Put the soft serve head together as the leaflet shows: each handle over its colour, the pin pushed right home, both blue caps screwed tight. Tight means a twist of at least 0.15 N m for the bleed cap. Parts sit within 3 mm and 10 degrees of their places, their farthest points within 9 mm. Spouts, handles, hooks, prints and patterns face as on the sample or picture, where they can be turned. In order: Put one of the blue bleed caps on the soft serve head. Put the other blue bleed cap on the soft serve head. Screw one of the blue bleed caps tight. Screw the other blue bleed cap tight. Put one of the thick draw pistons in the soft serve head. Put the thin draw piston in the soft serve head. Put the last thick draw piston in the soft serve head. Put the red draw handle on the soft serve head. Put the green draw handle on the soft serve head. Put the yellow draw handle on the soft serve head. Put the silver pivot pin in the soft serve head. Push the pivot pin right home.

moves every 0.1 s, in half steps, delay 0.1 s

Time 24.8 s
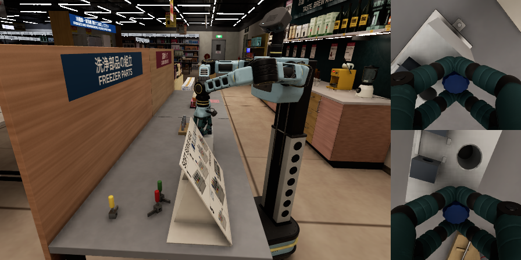C521 R512601561500600500401500486000t519495630i519505630m481506630r481496630e524530635 L509601513500600500417500444000t519503629i519494630m481496629r481505630e567522467

R502496501498650499500 L504498501500654500500
R502496501498650499500 L504500501499654502500
R502496501500650500500 L504500501499654502500
R503496499500650500500 L504498501499654502500
R503496499500652500500m500463469 L504498501500654500500
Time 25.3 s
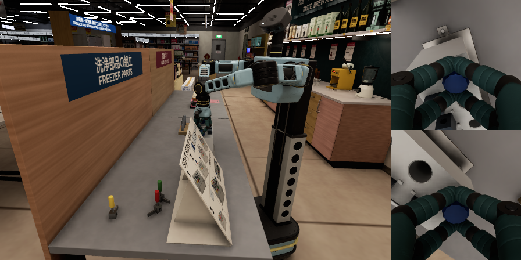C521 R512601561500600500442500581000t519496630i519505630m481505630r481496630e524530636 L509601513500600500413500549000t519503629i519494630m481496629r481505630e567524466

R502496501500652500500 L504498501500654500500e497504503
R502496501500650500500 L504498499500654500500
R502496501500650500500e498498493 L504498499499652502500
R502496501500650500500 L504500499499652502500
R502496501500650500500 L504500501499652502500e497504503
